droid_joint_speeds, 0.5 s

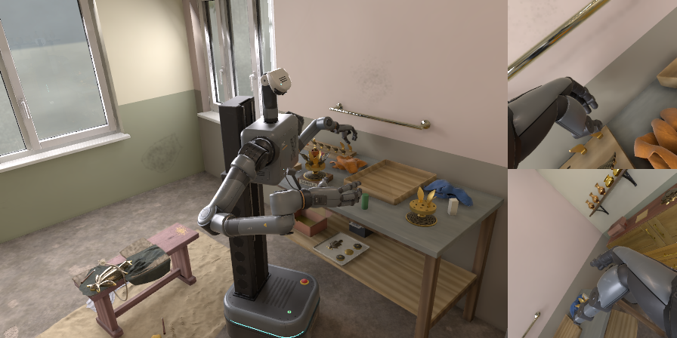R joints -22 51 36 111 -50 55 -154, 440 -343 366, 20 98 -6, 98 -20 -2, 96, tips 17 -10 123, 28 100 125, 6 105 125, -18 104 121. L joints -23 18 74 104 -131 56 161, 248 726 119, 28 29 -92, -59 -70 -40, 23, tips 17 -27 124, 25 -67 124, 6 -67 124, -13 -40 67. Torso joints 575. Base. Camera 692 -1453 933, -42 81 -41, 90 43 -7

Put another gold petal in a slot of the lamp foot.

[0.00, 0.00, 0.00, 0.00, 0.00, 0.00, 0.00, 0.00, 0.000, 0.000, 0.000, 0.000, 0.000, 0.000, 0.000, 0.000, 0.000, 0.000, 0.000, 0.000, 0.02, -0.28, 0.22, 0.03, -0.01, -0.42, -0.22, 0.76, 0.000, 0.000, 0.000, 0.000, 0.000, 0.000, 0.000, 0.000, 0.000, 0.000, 0.000, 0.000, 0.000, 0.000, 0.000, 0.000]
